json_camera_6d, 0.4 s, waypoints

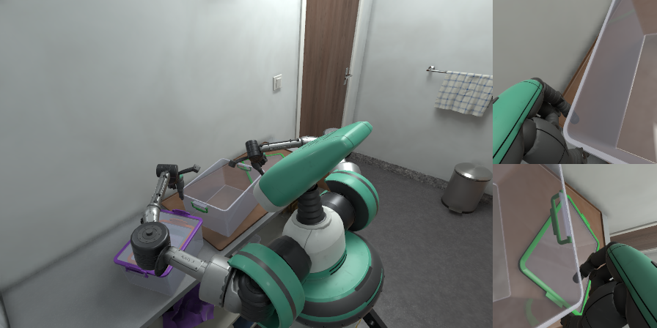R 70 40 1249, 41 73 55, -20 -51 83, 25, tips 10 21 123, 14 76 125, 6 45 63, -11 43 56, -22 42 51. L -276 129 1160, 9 83 55, 22 52 -82, 17, tips 12 -24 123, 15 -68 124, 7 -45 62, -10 -43 56, -22 -42 51. Base. Camera 866, -6 -84 -54
{"right": {"position": [0.070, 0.040, 1.249], "rotation": [-0.891, 0.450, 0.059, -0.205, -0.515, 0.833], "gripper": 0.025, "thumb": [0.010, 0.021, 0.123], "index": [0.014, 0.076, 0.125], "middle": [0.006, 0.045, 0.063], "ring": [-0.011, 0.043, 0.056], "little": [-0.022, 0.042, 0.051]}, "left": {"position": [-0.276, 0.129, 1.160], "rotation": [0.971, -0.194, 0.140, 0.223, 0.521, -0.824], "gripper": 0.017, "thumb": [0.012, -0.024, 0.123], "index": [0.015, -0.068, 0.124], "middle": [0.007, -0.045, 0.062], "ring": [-0.010, -0.043, 0.056], "little": [-0.022, -0.042, 0.051]}, "base": [0.000, 0.000, 0.000]}

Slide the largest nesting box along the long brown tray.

{"right": {"position": [0.067, 0.039, 1.247], "rotation": [-0.888, 0.459, 0.042, -0.224, -0.510, 0.830], "gripper": 0.042, "thumb": [0.014, 0.009, 0.124], "index": [0.016, 0.087, 0.125], "middle": [0.006, 0.045, 0.070], "ring": [-0.011, 0.042, 0.061], "little": [-0.022, 0.040, 0.057]}, "left": {"position": [-0.273, 0.129, 1.161], "rotation": [0.972, -0.189, 0.136, 0.217, 0.525, -0.823], "gripper": 0.044, "thumb": [0.017, -0.005, 0.124], "index": [0.016, -0.086, 0.125], "middle": [0.007, -0.045, 0.070], "ring": [-0.010, -0.041, 0.062], "little": [-0.021, -0.040, 0.055]}, "base": [0.000, 0.001, 0.000]}
